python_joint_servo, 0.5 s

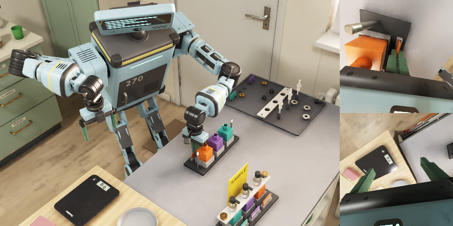R joints 9 125 25 116 122 -80 35, 402 -362 324, 0 0 -100, 0 100 0, 110. L joints 98 16 -89 89 -106 86 0, 488 28 51, 0 -1 -100, -96 -29 0, 4. Torso joints 427. Base. Camera 1574 -738 1362, -67 40 -63, 55 83 -6
right.servo_j([0.151, 2.178, 0.430, 2.020, 2.137, -1.405, 0.618])
right.gripper.move(0.110)
left.servo_j([1.705, 0.277, -1.550, 1.551, -1.853, 1.500, 0.009])
left.gripper.move(0.004)
torso.move(0.427)
base.move(0.000, 0.000, 0.000)

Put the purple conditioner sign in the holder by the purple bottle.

right.servo_j([0.152, 2.178, 0.430, 2.020, 2.138, -1.405, 0.618])
left.servo_j([1.704, 0.281, -1.548, 1.555, -1.852, 1.496, 0.007])
left.gripper.move(0.019)
